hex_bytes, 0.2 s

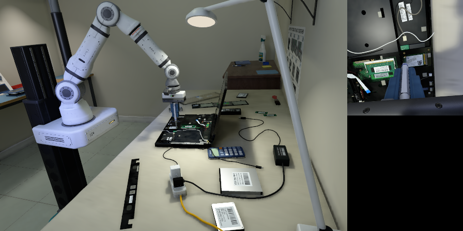R -27 413 1116, 0 100 -1, -96 0 28, 11. Base. Camera 505, -3 35 94, 100 9 0

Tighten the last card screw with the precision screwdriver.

8077E3800811810DABFFF800800800
